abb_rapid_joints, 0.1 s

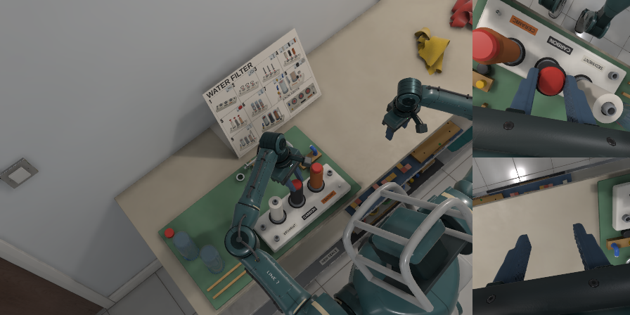R joints 103 78 -82 116 102 -107 40, 359 -360 1063, 1 0 -100, 0 100 0, 54. L joints 92 7 -84 68 110 -100 79, 453 -22 1008, -33 -10 -94, -26 97 -1, 33. Torso joints 381. Base. Camera -39 374 2393, 44 -20 -88, -62 -78 -13
T_ROB_R: MoveAbsJ [102.9,78.3,-81.8,116.5,101.7,-107.2,40.0], vmax, fine, tool0;
T_ROB_R: g_MoveTo 54.3;
T_ROB_L: MoveAbsJ [92.1,7.3,-84.4,67.8,109.8,-100.2,78.5], vmax, fine, tool0;
T_ROB_L: g_MoveTo 32.6;
Set_torso [381.2];
Set_base [0.0,0.0,0.0];

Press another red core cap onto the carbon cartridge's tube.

T_ROB_R: MoveAbsJ [102.9,78.0,-81.8,116.1,101.8,-107.4,40.0], vmax, fine, tool0;
T_ROB_L: MoveAbsJ [92.0,7.2,-84.6,67.7,109.5,-100.4,78.7], vmax, fine, tool0;
T_ROB_L: g_MoveTo 0.4;
Set_torso [379.9];
Set_base [-0.1,0.1,0.0];
